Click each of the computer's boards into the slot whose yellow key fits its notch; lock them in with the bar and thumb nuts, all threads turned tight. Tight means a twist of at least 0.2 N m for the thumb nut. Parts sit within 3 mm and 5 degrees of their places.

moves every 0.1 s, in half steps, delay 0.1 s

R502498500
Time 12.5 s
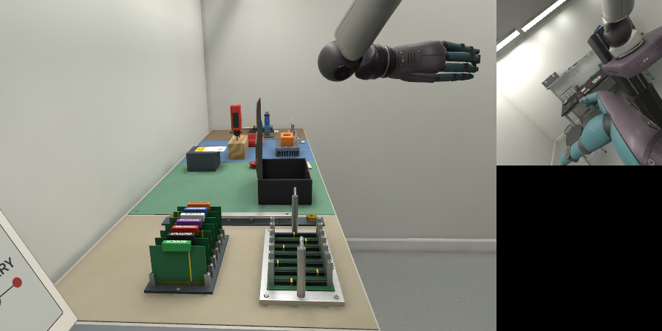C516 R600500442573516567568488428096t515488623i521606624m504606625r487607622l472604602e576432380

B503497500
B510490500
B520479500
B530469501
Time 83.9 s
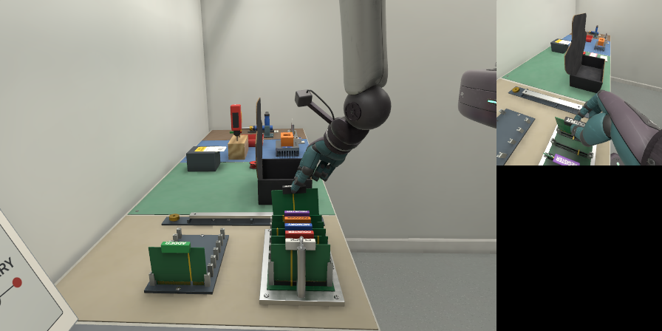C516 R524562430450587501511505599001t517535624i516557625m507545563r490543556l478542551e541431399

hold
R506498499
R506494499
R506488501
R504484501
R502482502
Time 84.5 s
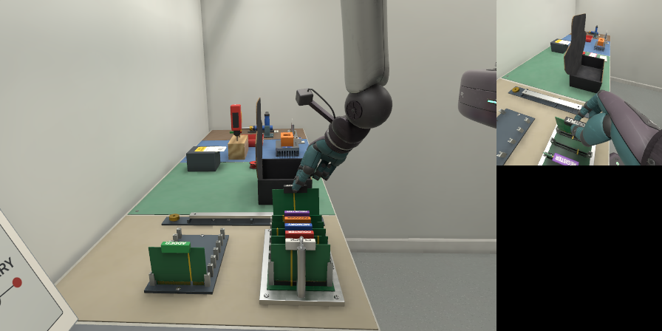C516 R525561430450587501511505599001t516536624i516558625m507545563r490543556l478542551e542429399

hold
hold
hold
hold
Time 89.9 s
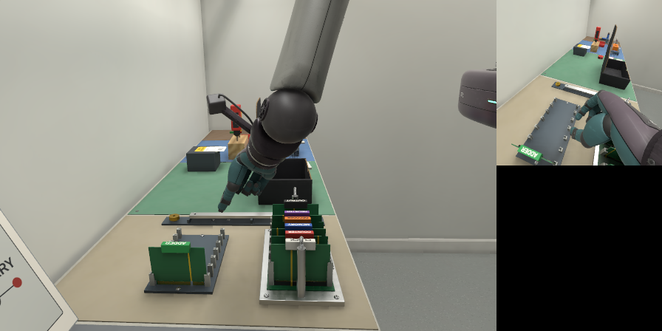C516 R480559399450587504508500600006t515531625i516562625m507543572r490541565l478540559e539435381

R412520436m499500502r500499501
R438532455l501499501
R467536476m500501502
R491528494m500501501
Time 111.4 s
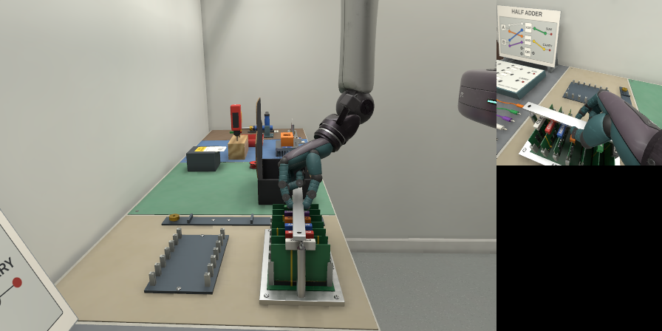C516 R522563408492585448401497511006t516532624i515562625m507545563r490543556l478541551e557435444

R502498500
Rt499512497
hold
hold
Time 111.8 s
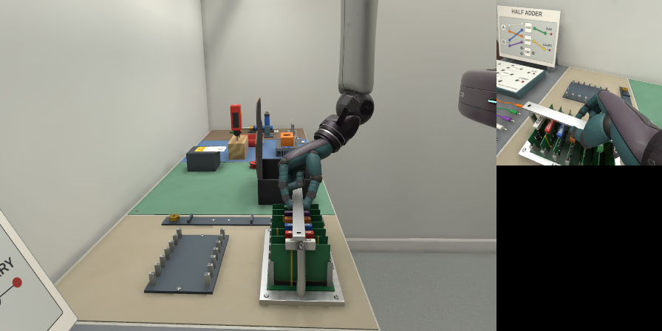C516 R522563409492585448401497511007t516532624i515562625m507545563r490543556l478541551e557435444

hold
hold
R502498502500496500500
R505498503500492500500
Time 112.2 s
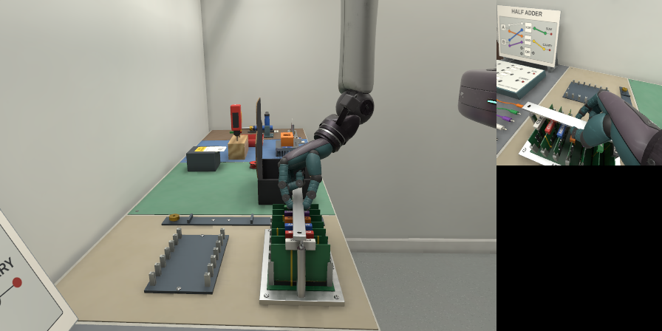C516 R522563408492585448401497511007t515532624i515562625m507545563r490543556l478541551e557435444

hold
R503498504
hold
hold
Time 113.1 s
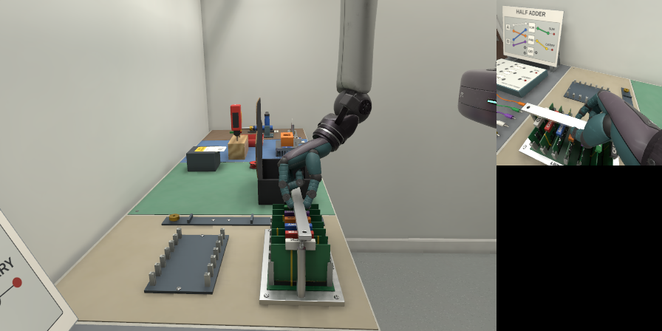C516 R522563409494585448400497507007t515532624i515562625m507545563r490543556l478541551e558435444

R502510500
R502508500
R502508500
R502508500
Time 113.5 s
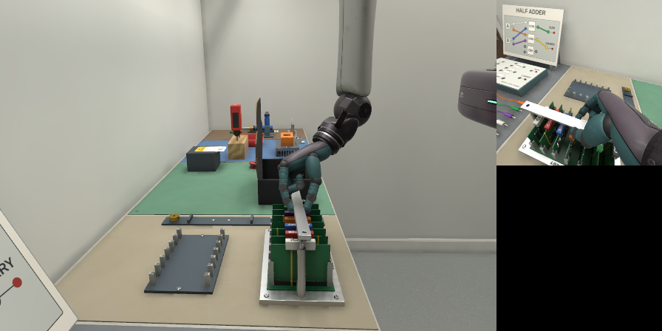C516 R522565409494585448400497507007t515532624i515562625m507545563r490543556l478541551e557437445

R502510500
R502510502
R502498500
R502496500
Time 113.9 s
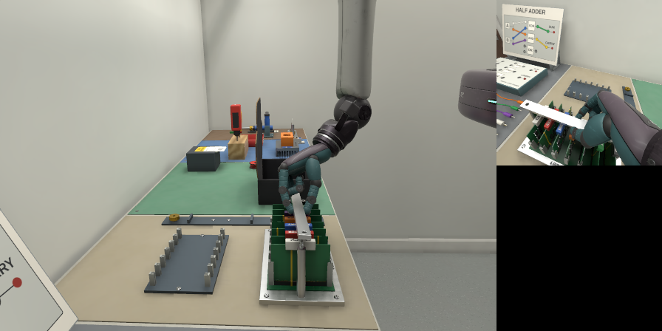C516 R522566409493585448400497507007t516532624i515561625m507545563r490543556l478541551e556437445

hold
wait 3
R500498500
hold
R498498500
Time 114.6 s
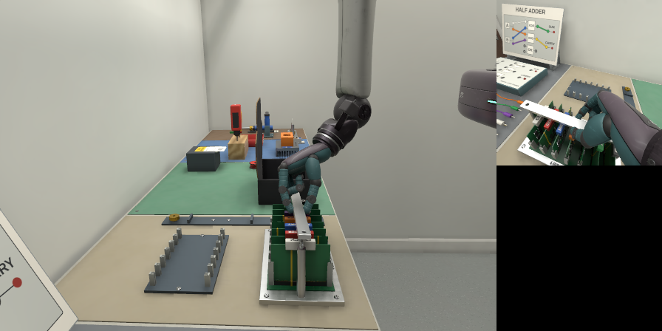C516 R522565409494585448400497507007t515531625i515561625m507545563r490543556l478541551e557437445

hold
Rt500514496
hold
hold
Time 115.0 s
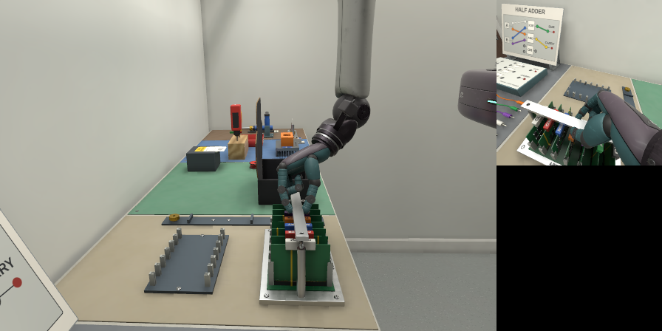C516 R522565409494585448400497507007t515532625i515561625m507545563r490543556l478541551e557437445

R502500500
R502504500
R502506500
R502506500
R502506500
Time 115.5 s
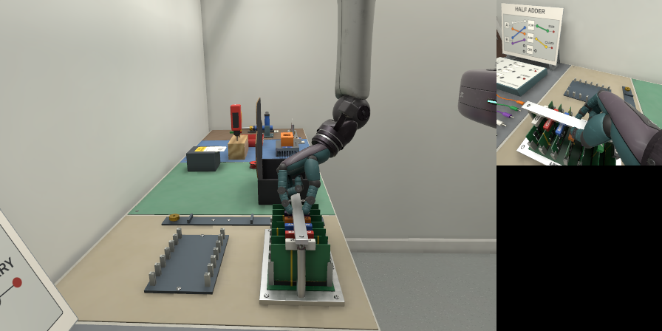C516 R522566409494585448400497507007t515532624i515561625m507545563r490543556l478541551e556438445

R502506500
hold
R502498500
hold
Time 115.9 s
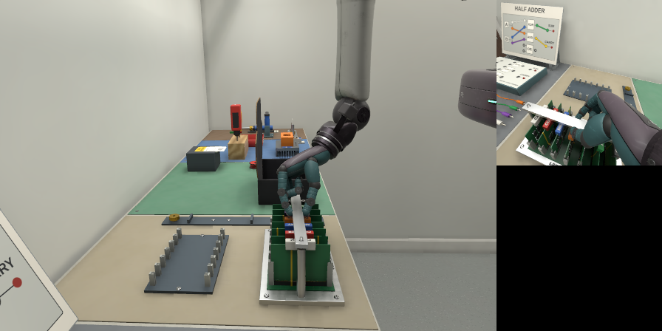C516 R522567409494585448400497507007t515532625i515562625m507545563r490543556l478541551e556438445

hold
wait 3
R502502500
R502504500t500510497i501490497
Rt500503499i501497499
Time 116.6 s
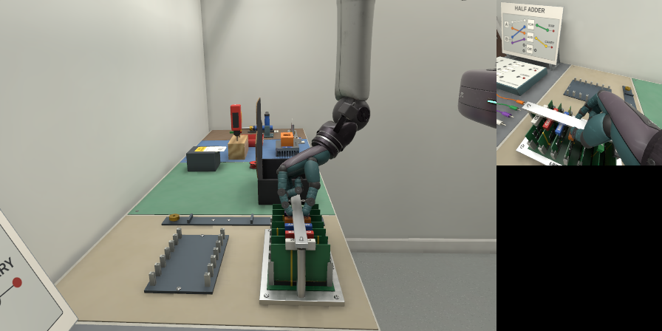C516 R522567409494585448400497507007t515532624i515562625m507545563r490543556l478541551e556438445

Rt500499500i500501500
Rt500497500i500503500
Rt499494500i499505500
Rt499494500m500498503r500499502l500500503
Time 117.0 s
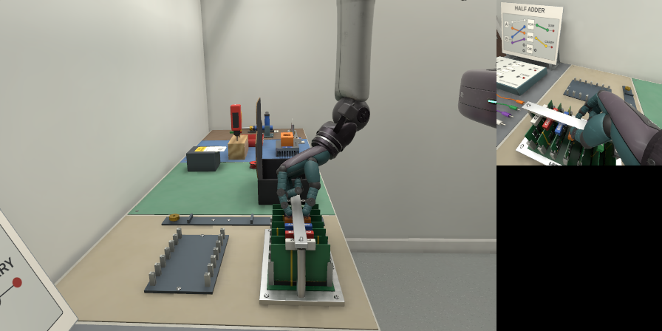C516 R522567409494585448400497507010t516530624i515565626m507545563r490543556l478541551e556439445

R504502497t498494500i500502500m500499503r500498506l500499503
Rt498494501m499499507r500499504l501498506
hold
Rt498494501m500500503r500500502l500500503
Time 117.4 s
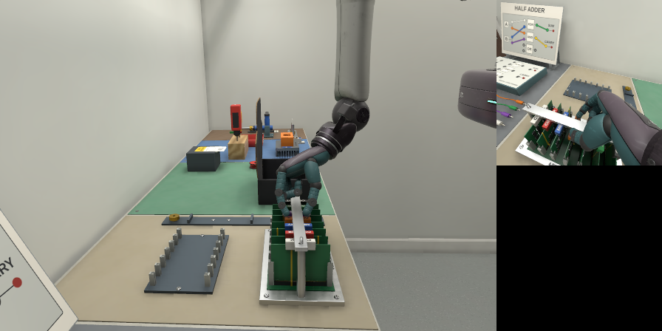C516 R521567409493585448400497507012t516528624i515568626m506544568r490541561l479540556e556439445

R504500499502500500500t498488501i500506500m500500502l500500502
R506488499504504497500t497486501m500500502r500500502
R506474499507510495500t497487501m500500502r500500502
R505458507513520493500t499495500m500500502r500500502l501500501
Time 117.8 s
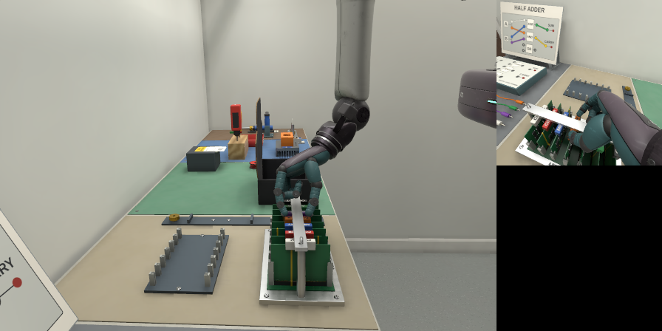C516 R522566409494586449400498509026t514517625i515573626m506543571r490541563l478539559e556436444

R510450518518526490500t501503500m500500502
R516458538520532490500t501505500m500500502r500499501
R521472555522534487500t501505500r500499501
R526486570522536487500
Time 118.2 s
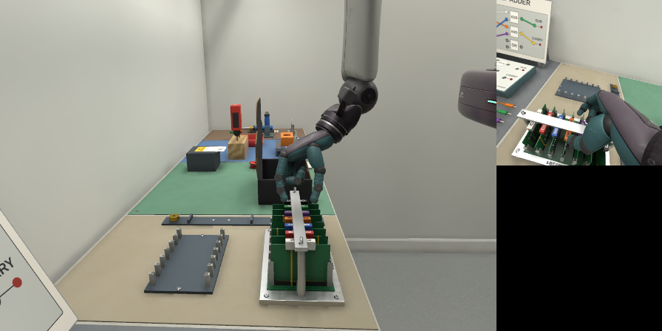C516 R524559415491592461404502527024t515519625i515574626m506543574r490540565l479539559e559425435

R528494578522536487500r500500501
R529498584522536487500
R529498584524534487500
R529498584524534487500
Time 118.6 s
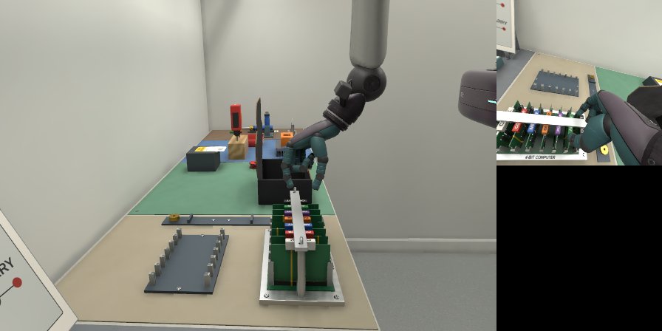C516 R528558429491596475412504547023t515520625i515574626m506543574r490540566l479539560e559421429

R529498582524534487500
R527498582522536487500
R527500582522536487500
R524508579522534487500
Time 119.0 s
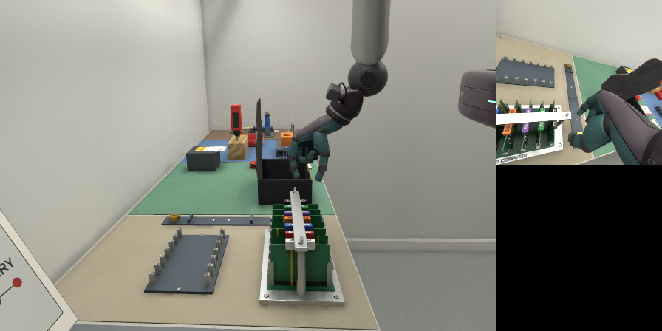C516 R533558444495599489424503565023t515520625i515574626m506543574r490540566l479539560e556420423

R522526569522532487500
R516560550517522493500
R510590531
R507604515
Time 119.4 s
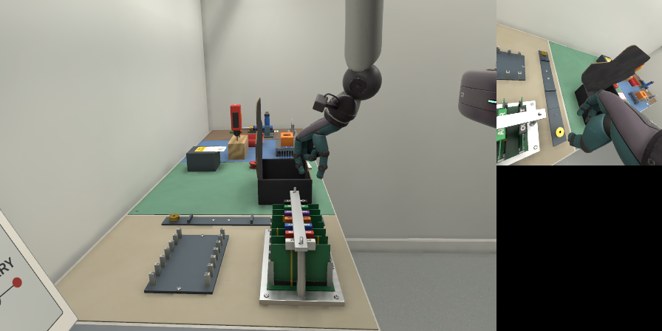C516 R536564454499600499434500575023t515520625i515574626m506543574r490540566l479539560e546430419

R505596505
R504578499500500500500
R504558499
R502534500
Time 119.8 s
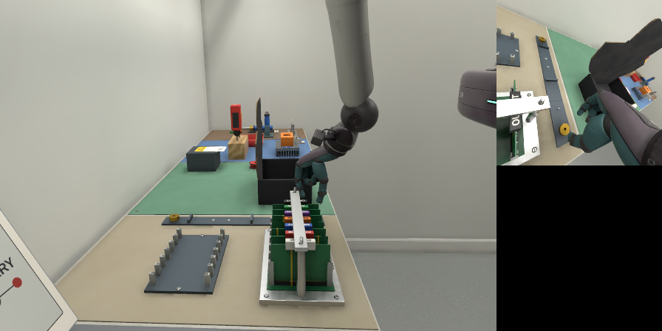C516 R536580455500600500434500575023t515520625i515574626m506543574r490540566l479539560e539445423

hold
hold
hold
hold
hold
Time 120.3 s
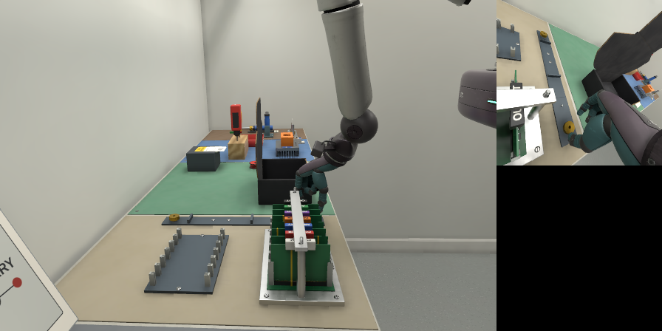C516 R536583455500600500434500575023t515520625i515574626m506543574r490540566l479539560e538447424

hold
R503512495t500504499i500497499e490516492
R506526491t501508499i501492499m500500498r500500498l500500499
R506536491t500503500i500498500m499500500r500500499l500499500
R503534495t500505499i500495499m500500499r500500499l500500499
R502522500t499497500i499502500m500500501r500500501l500500501
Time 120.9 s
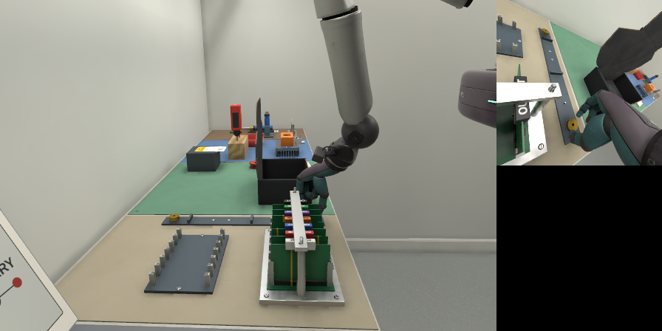C516 R537588454500600500434500575015t515526624i516569625m506543573r490540565l479539559e536453423

Rt500497500
R502502500
Rt500504500i500497500
hold
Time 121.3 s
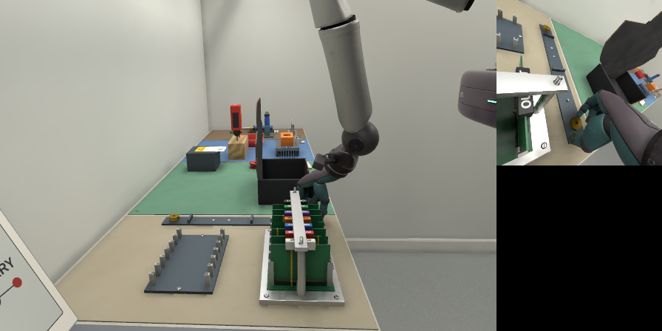C516 R537590454500600500434500575015t515526624i515569625m506543574r490540566l479539560e536454423

hold
Rt500503500i500497500
Rt500503500i500497500
Rt500499500i500501500
Rt500503499i500497499r500500499l500500499
Rt501508498i501492498m500500497r500500497l501500497
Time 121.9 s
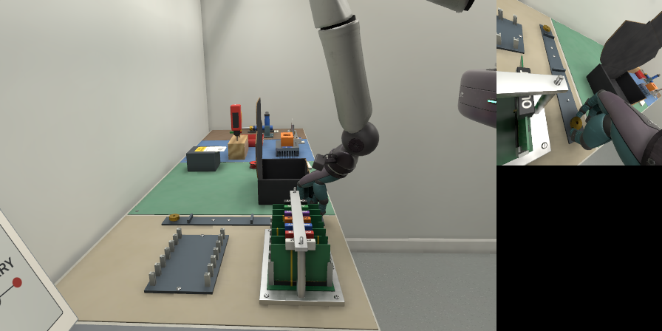C516 R537590454500600500434500575012t515528624i515567625m506543574r490540566l479539560e536454423

R502496500t501510497i501490497
R502484500i501491498m500500497r500500497l501501497
R502466500t501510498i501491498m500500497r500500497l501500497
R502440500m500500497l500500498
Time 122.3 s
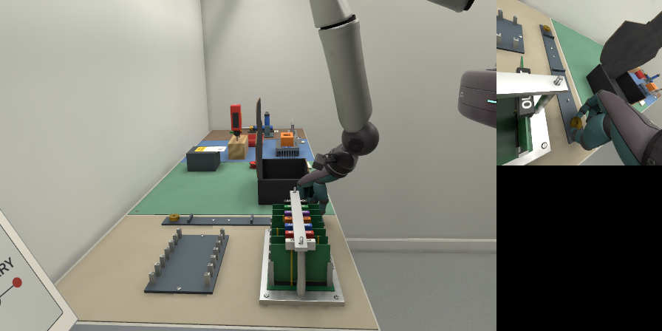C516 R537589454500600500434500575010t515530623i515566625m506543571r490540562l479540556e536452423

R502418500m500500497r500500497l500500498
R502394502i501490498m500500497l500500498
R500380500m500500497r500501497l500501498
R496374491500498500500
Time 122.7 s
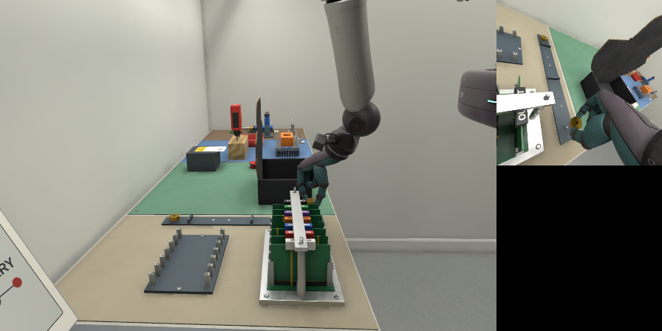C516 R537574454500600500434500575009t515530624i515566625m507543566r490540559l479540554e543435420

R487382476500494500500t501510497m500501497r500501498l500501498
R467416447500484500500
R448456423500476500500
R442490414500472498500i502490497m500501499r499501499l500501499
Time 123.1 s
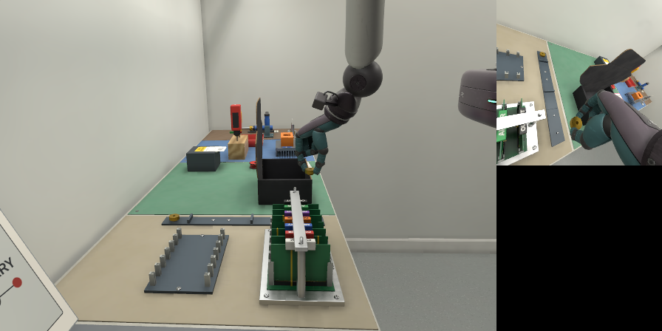C516 R532555447500600500429499570010t515530624i515565625m507544563r490541557l478541551e552419410

R448508425500476500500
R467520449500484500500
R482528473
R494524489
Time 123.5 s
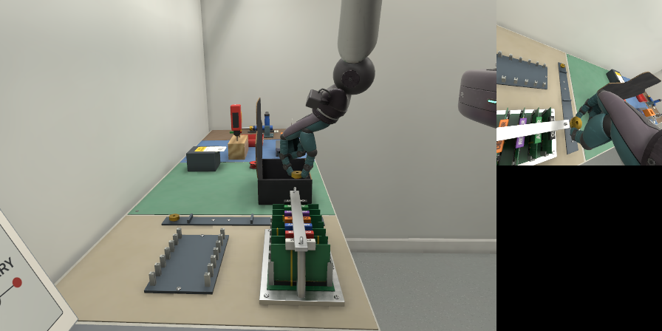C516 R525557437500600501422500562010t515530624i516565625m507545562r490542556l478542551e549421403

hold
hold
hold
hold
hold
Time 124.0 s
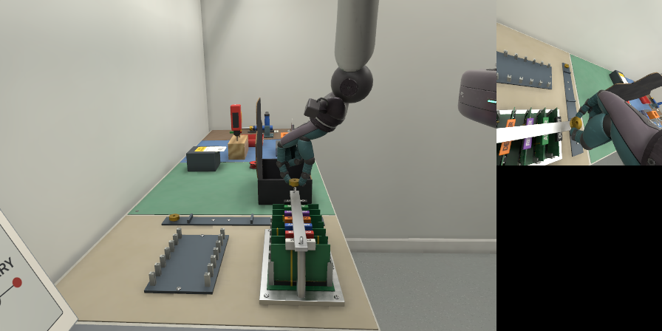C516 R524560436500600500421500562010t515530624i516565625m507545562r490542556l478542551e547423403

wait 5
R502500502
R503502504
R503504505
R503506505
R503506505
R501506506
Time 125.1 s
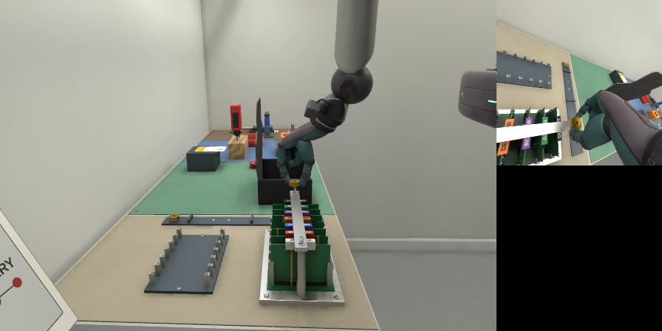C516 R524561436500600500421500562010t515530624i516565625m507545562r490542556l478542551e547424404

R501506504
hold
R502504500
R502504500
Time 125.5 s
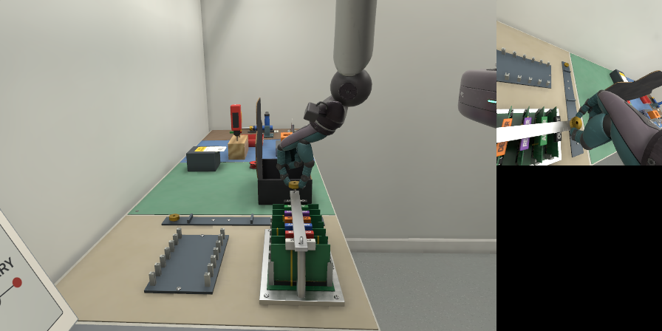C516 R524562437500600500421500562010t515530624i516565625m507545562r490542556l478542551e546425405

R502506500
R502508502
R502508502
R502508502
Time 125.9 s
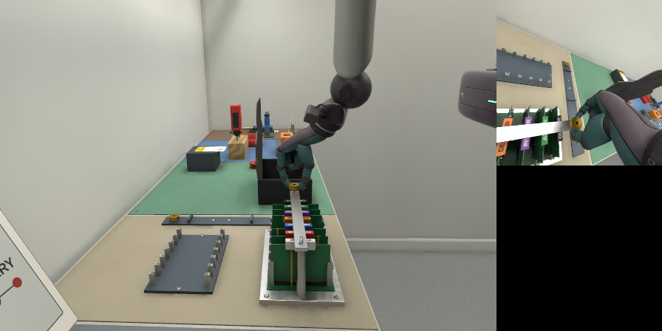C516 R524563437500600500421500562010t515530624i516565625m507545562r490542556l478542551e545426405

R502506500t503511498r500501500
R502498502
R502498500
hold
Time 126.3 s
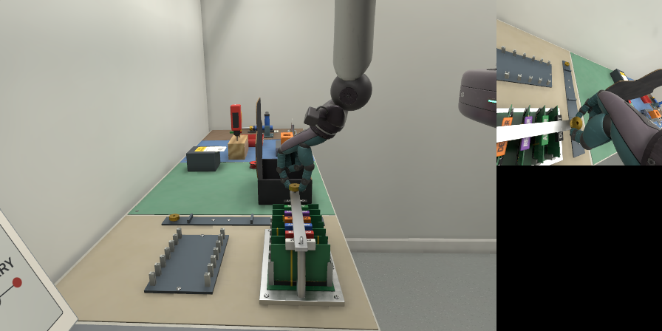C516 R524563437500600500421500562010t515529624i516564625m507545562r490543556l478542551e545426405

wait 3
Ri501492498
R504500499t501505499i500496499
R507500496t500499500i500501500
R509500494t500497500i500502500
R513500491t500495500i500503500
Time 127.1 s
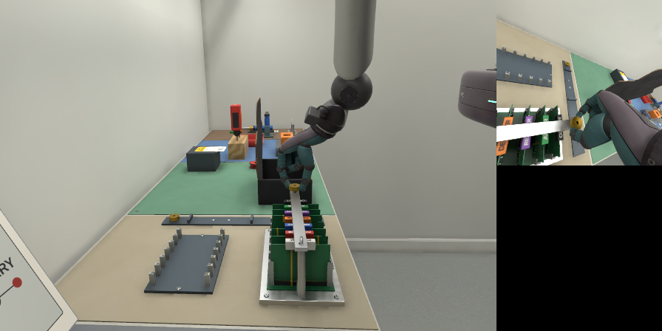C516 R525563436500600500421500562014t515528624i515569625m507545562r490543556l478542551e545426405

R515500491t500487500i500510500m500499503r500499502l500499502
R518500490t500489500i500511500m500498507r500499504l500499503
R527500494i500509500m500498507l501498506
R535500499m500499507r500499506l500499504
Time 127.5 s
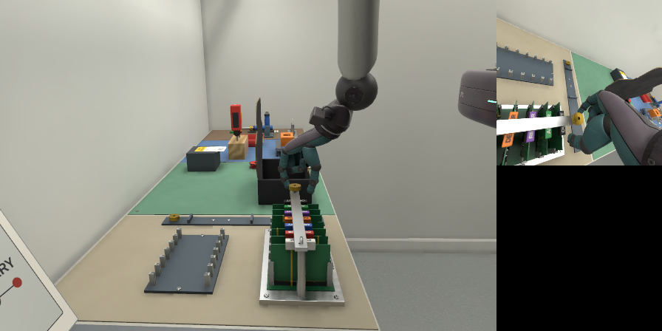C516 R527564435500600500421500562030t515517624i515581625m507543569r490542560l478540554e545426404

R541500500i499500500m500500505r500499505l500500503
R540498494i500496500r500499505l500500502
R532500487i500493500r500500502
R518500480i501491500r500500501l501500501
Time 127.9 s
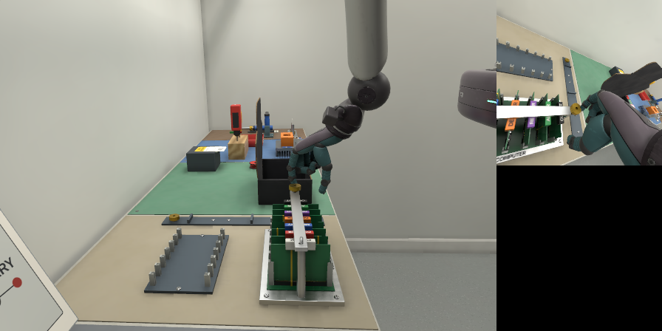C516 R534564434500600501422500562033t515516624i514585625m507543574r490540565l478540558e545426406

R501500475i501490500m500500501r500500501l501500501
R488500472i502491500
R472500473i503493500
R458500476l500499501
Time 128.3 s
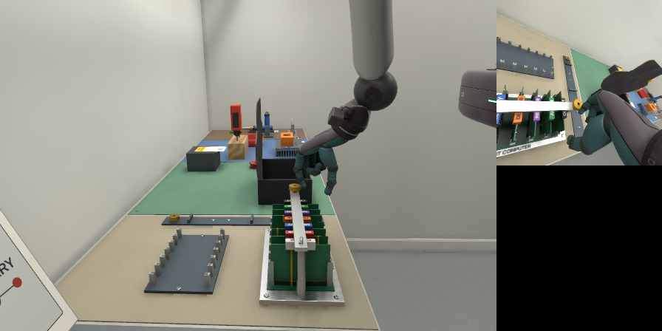C516 R533564431500600500422500563025t515516624i515569624m507543574r490540566l479540559e544427402

R453500491i502504501
R456500505i501509501
R469500516i500512501
R484500524i499513501
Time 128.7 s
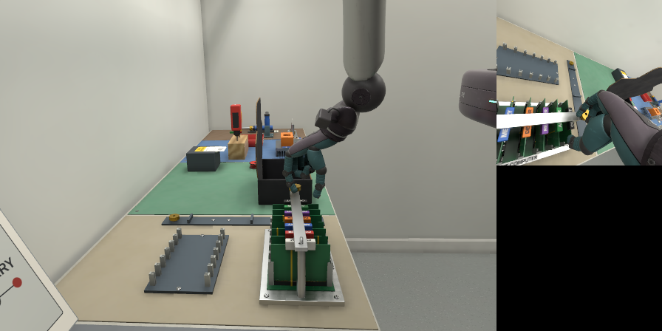C516 R526564430500600501421500562028t515516624i517575625m507543574r490540566l478539560e544426400

R503498526
R515498524i499499500
R526498519i499496500
R536500515
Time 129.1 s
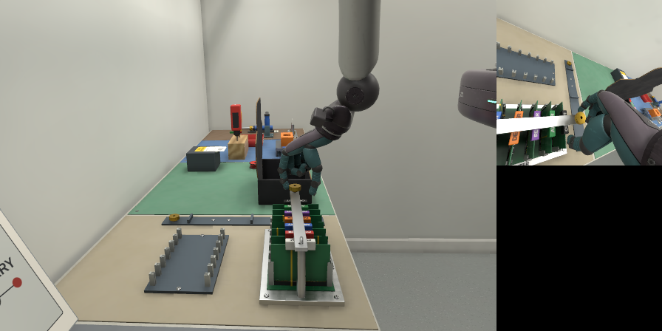C516 R527564434500600500421499562032t515516624i516582626m507543574r490540566l478539560e545426404

R542500506i499496500
R544500495i499493500
R534500485i500491500
R518500478i501490500
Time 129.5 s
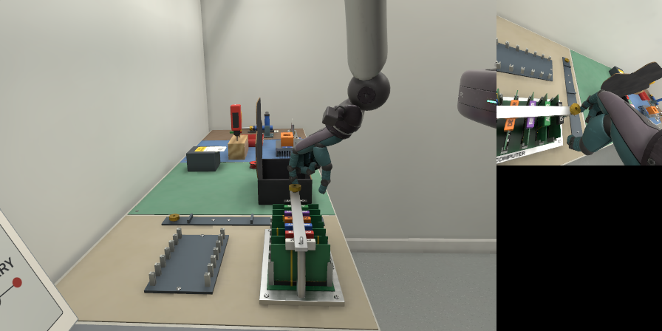C516 R533564435500600501422500562031t515516624i513581626m507543574r490540566l478539560e545427407

R501500475i502491499
R488500472
R474500475
R462500481
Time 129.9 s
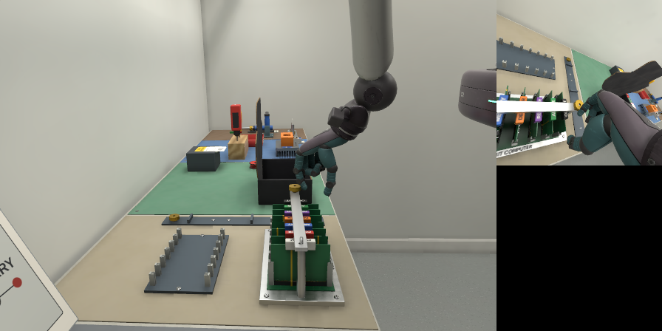C516 R533564431500600500422500562026t515516624i515570624m507543574r490540566l478539560e544426403

R456500495i501504501
R458500506i501508502
R471500516i500511502
R486500521i499512501
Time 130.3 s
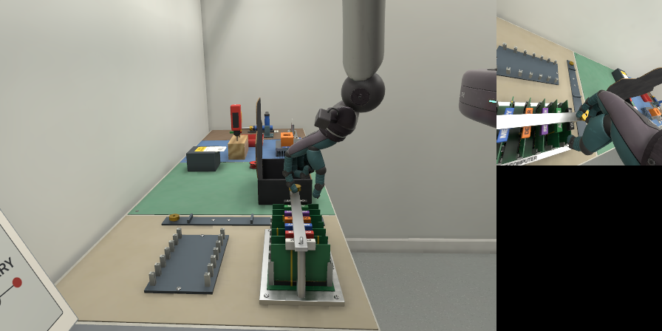C516 R526564430500600500421500562026t515516624i517571625m507543574r490540566l478539560e544426401

R503500526i499510500
R515500524i499503500
R527498521i499499500
R535498513i499497500
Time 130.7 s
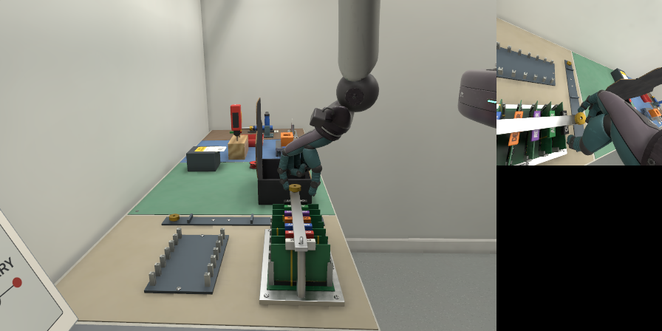C516 R528564435500600500421500562032t515516624i515582626m507543574r490540566l478539560e545426405

R542500506
R544500495i500493500
R534500487i500491500
R518500480i501489500
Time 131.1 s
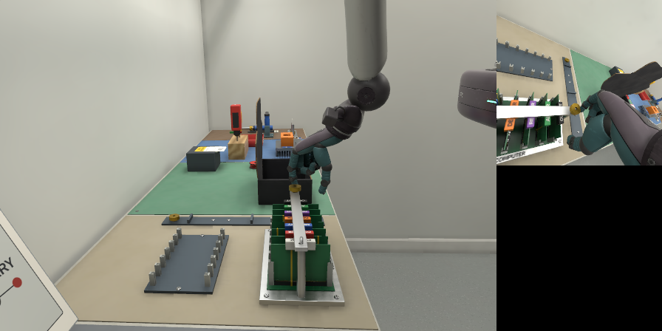C516 R533564435500600500422500562031t515516624i514581626m507543574r490540566l478539560e545427407

R501500473i502491499
R488500472i502493499
R474500475
R464500481i501500500
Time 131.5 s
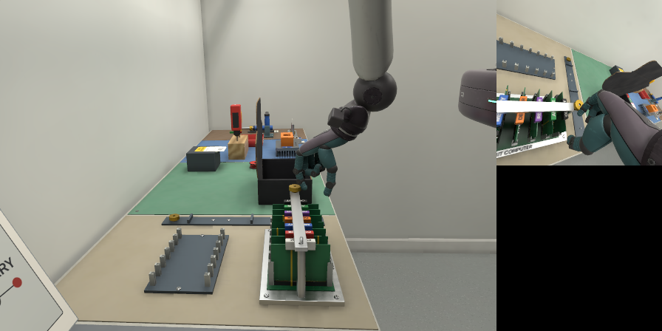C516 R532564430500600500422500562025t515516624i515568624m507543574r490540566l478539560e544427404

R458500492i501504501
R458500504i500509502
R470500514i500512502
R484500522i499513501
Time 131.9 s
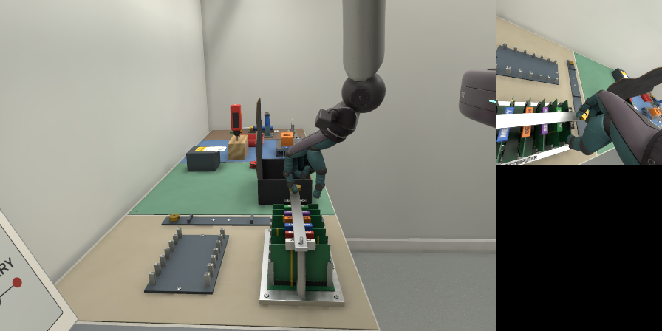C516 R526564430500600500421500562026t515516624i516572625m507543574r490540566l478539560e544426401

R503500526i499510500
R515500525i499504500
R527498521i499498500
R535498513
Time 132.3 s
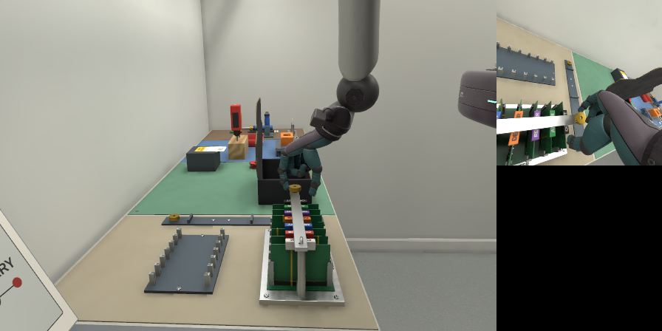C516 R527564434500600500421500562031t515516624i515581625m507543574r490540566l478539560e545426405

R540500504i500495500
R542500496i500493500
R534500487i500490500
R518500480i501489499
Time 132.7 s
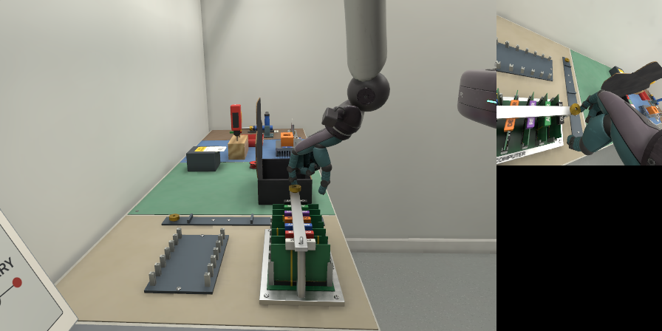C516 R534564435500600500422500562031t515516624i514580626m507543574r490540566l478539560e545427408

R501500473i502490499
R488500472
R474500475
R464500481i501501501
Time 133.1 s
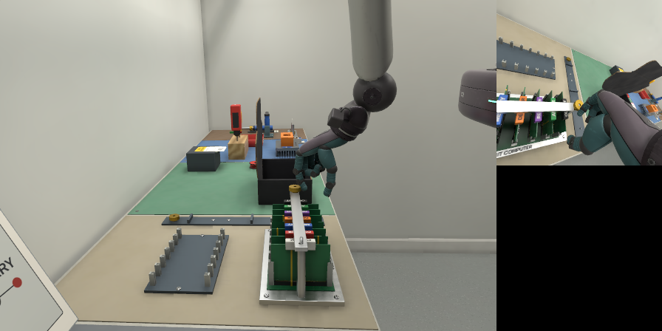C516 R533564431500600500422500562025t515516624i515569624m507543574r490540566l478539560e544427404

R458500492i501504501
R458500502i500509502
R470500514i500512502
R484500522i499514501
